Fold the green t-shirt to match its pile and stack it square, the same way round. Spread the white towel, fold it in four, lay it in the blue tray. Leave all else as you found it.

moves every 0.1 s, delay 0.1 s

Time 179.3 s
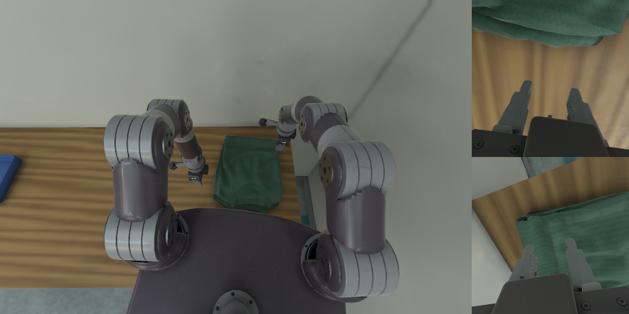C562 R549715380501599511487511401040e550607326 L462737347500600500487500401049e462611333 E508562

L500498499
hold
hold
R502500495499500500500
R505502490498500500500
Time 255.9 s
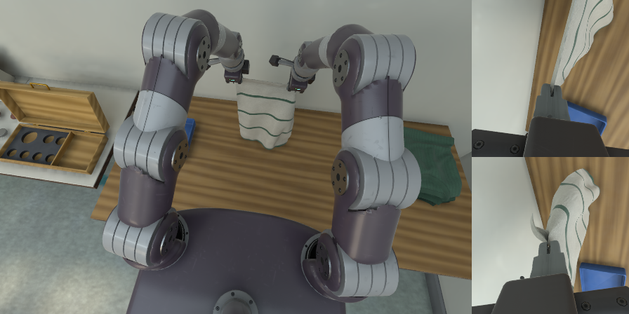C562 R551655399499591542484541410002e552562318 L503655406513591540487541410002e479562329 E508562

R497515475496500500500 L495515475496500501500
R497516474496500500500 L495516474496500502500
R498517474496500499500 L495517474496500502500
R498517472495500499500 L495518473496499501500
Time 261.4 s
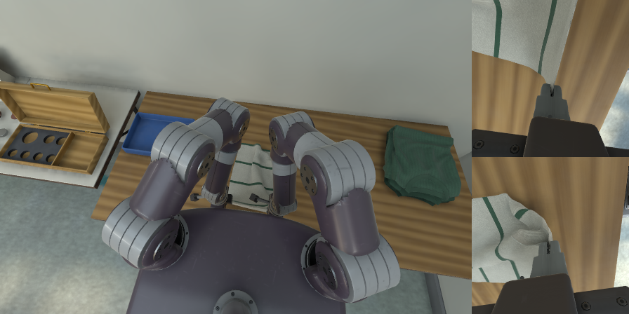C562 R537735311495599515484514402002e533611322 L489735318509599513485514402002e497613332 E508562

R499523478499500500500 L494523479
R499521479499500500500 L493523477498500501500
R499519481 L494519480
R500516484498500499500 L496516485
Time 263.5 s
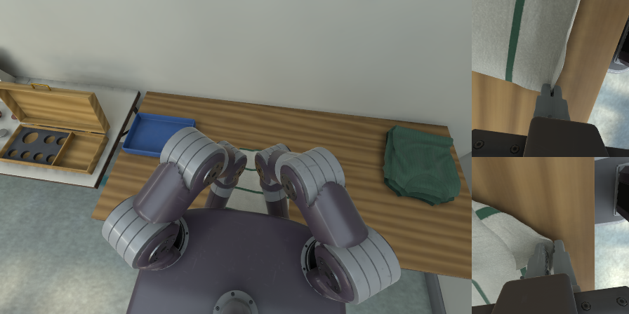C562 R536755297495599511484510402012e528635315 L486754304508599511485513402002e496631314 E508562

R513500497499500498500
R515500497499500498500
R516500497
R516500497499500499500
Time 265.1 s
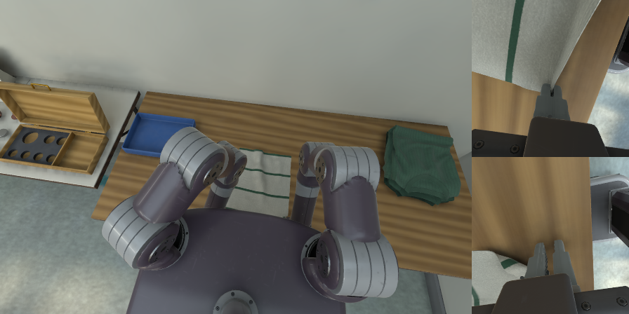C562 R555755293500600507485507401012e556636319 L486754304508599511485513402002e495631314 E508562

R499496500500500500503
R498491501499500500506
R496487502
R495485504499500500503
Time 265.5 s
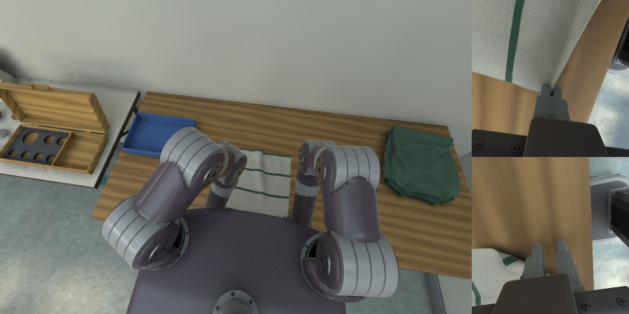C562 R554754293500600506485506401018e555634320 L486754304508599511485513402002e495631314 E508562

R494486505498500500500
R494488505498500500504
R491492506
R488495508499500501503
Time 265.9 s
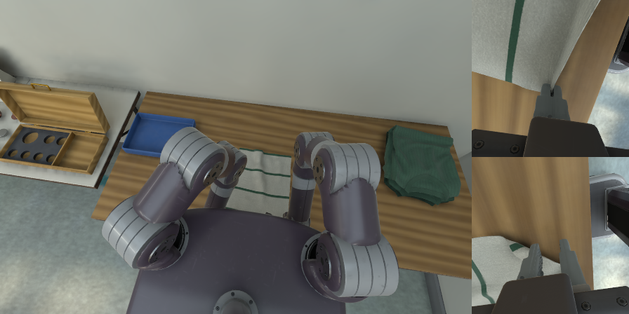C562 R552748295500600504485504401025e551628322 L486754304508599511485513402002e495631314 E508562

R484496510
R482497512499500500504
R482498512498500500500
R483498512499500500503
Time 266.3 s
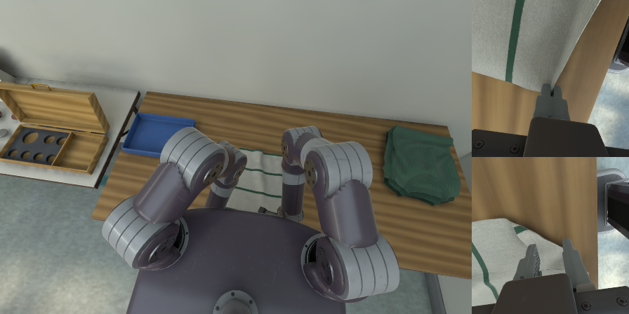C562 R546746300500600502485502401032e541624323 L486754304508599511485513402002e495631314 E508562

R486498509499500500500
R491498505
R496499502
hold
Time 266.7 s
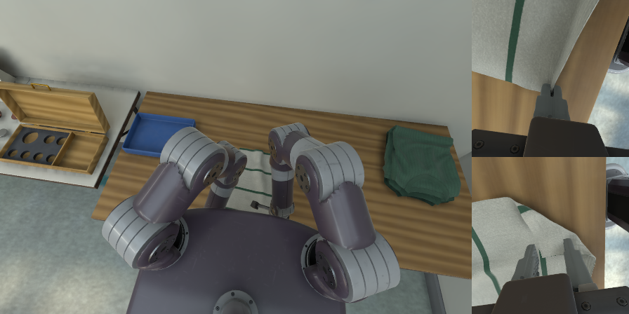C562 R540746304500600500485500401035e534622322 L486754304508599511485513402002e496631314 E508562

hold
hold
hold
R499500499500492500500
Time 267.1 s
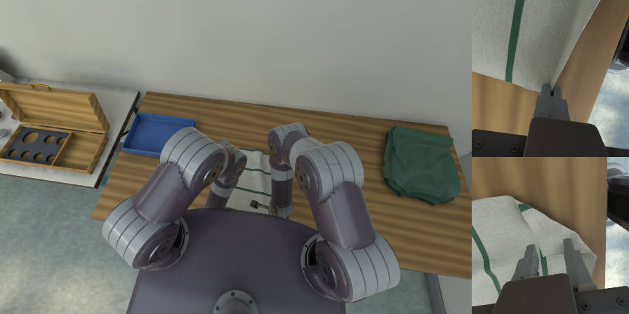C562 R540746304500600500485500401035e534622322 L486754304508599511485513402002e496631314 E508562

R499500499500484500500
R498500499500481500500
R498500500500481500500
R497501500500482500500
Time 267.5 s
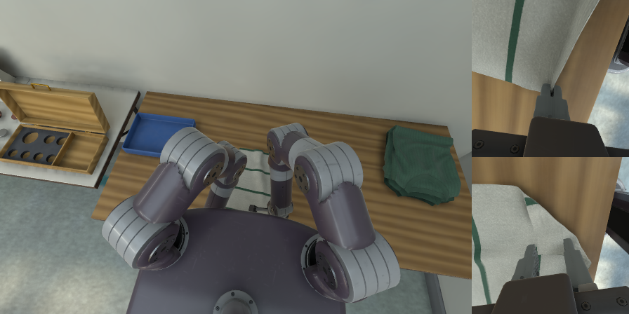C562 R539746304500600500507500400035e534622322 L486754304508599511485513402002e496631314 E508562

R497502500500481500500
R497502499500481500500
R496502499500481500500
R495502500500482500500
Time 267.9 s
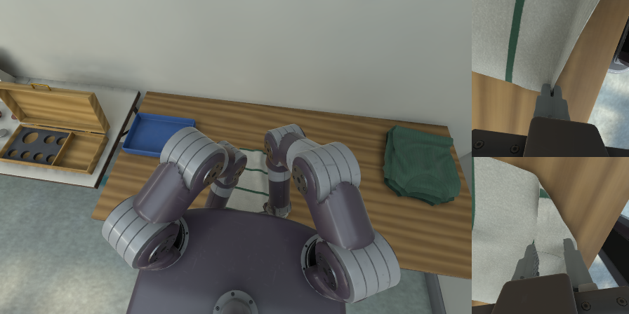C562 R538747305500600500535500406035e532623322 L486754304508599511485513402002e496631314 E508562

R495502500500482500500
R496502500500482500500
R496502500500482500500
R495502500500481500500
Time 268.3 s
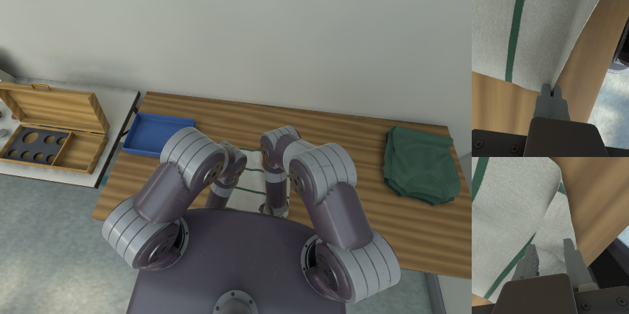C562 R536748305500600500560500420035e530624321 L486754304508599511485513402002e496631314 E508562

R495503500500481501500
R496502500500482501500
R497502499500482500500
R496502499500481500500
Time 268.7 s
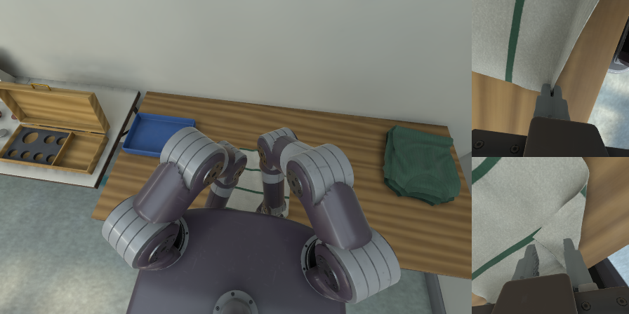C562 R534750306500600500582500443035e528625320 L486754304508599511485513402002e496631314 E508562

R496502500501481500500
R497501500501482500500
R498500500500482500500
R499500500500482500500
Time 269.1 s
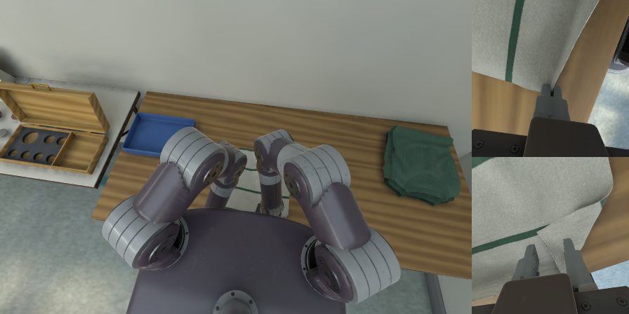C562 R532750306500600500594500465035e526626319 L486754304508599511485513402002e496631314 E508562

R499500499500483500500
R499500499500489500500
hold
hold
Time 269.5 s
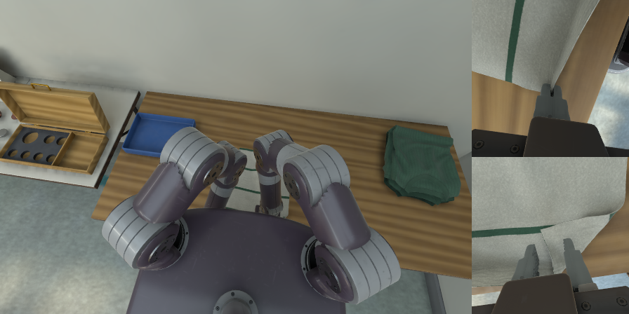C562 R532751306500600500599500485035e526626319 L486754304508599511485513402002e496631314 E508562

hold
R500501498500501501500
R500503498
R501506497500500502500
R501508497
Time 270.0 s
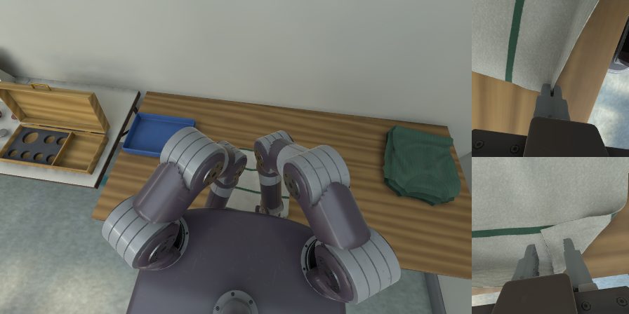C562 R532752305498600500599502484035e527628319 L486754304508599511485513402002e496631314 E508562

R500509498501500502500
R500509497
R500507497501500501500
R500504498500500501494
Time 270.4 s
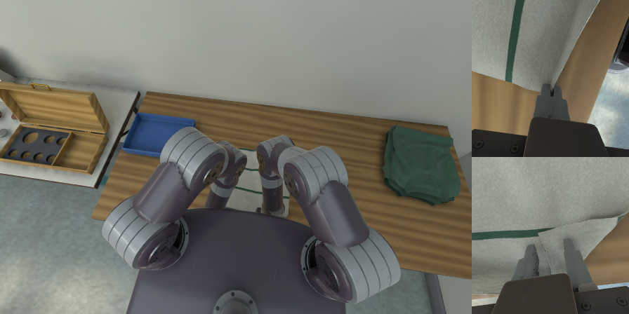C562 R532756305496600500599504484035e528631319 L486754304508599511485513402002e496631314 E508562

R500501499500500501500
R502500499500500501494
hold
R502500498501500500493
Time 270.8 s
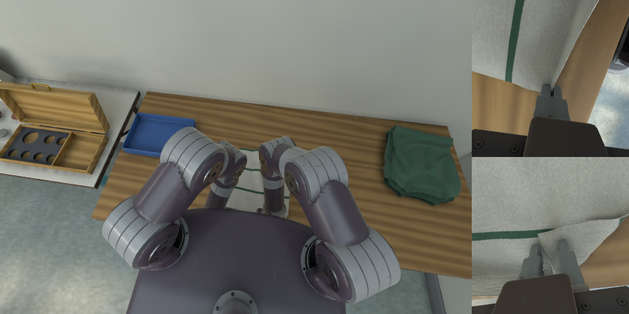C562 R533757305495600500599505484024e530632319 L486754304508599511485513402002e496631314 E508562

R502500498
R502499499500500500494
R502499499
R503500499500500500496
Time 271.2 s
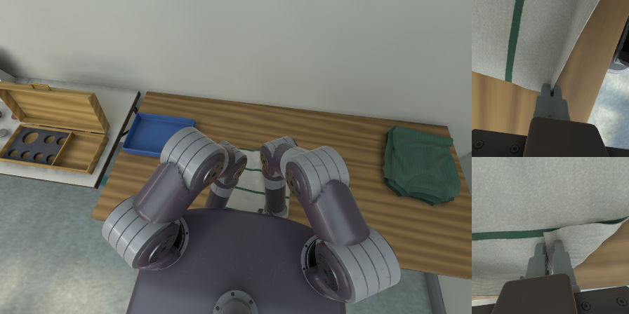C562 R534757305495600501599505484012e531633319 L486754304508599511485513402002e496631314 E508562

hold
R502500498500500500495
R503500498500500500495
hold
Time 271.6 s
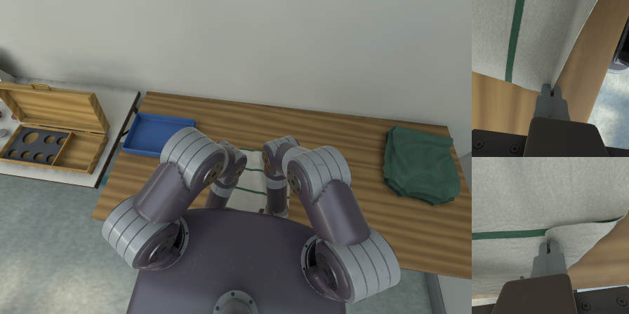C562 R535757304495600501599505485002e532632320 L486754304508599511485513402002e496631314 E508562

hold
R501500499
R502498498
R503495497
R503491496
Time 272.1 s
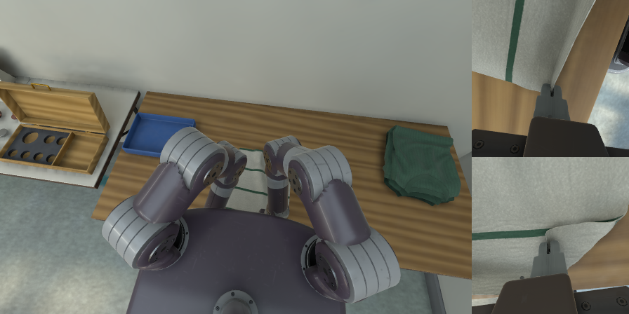C562 R535757304495600501599505485002e533632320 L486754304508599511485513402002e496631314 E508562

R503490496
R503491496
R503493496
hold
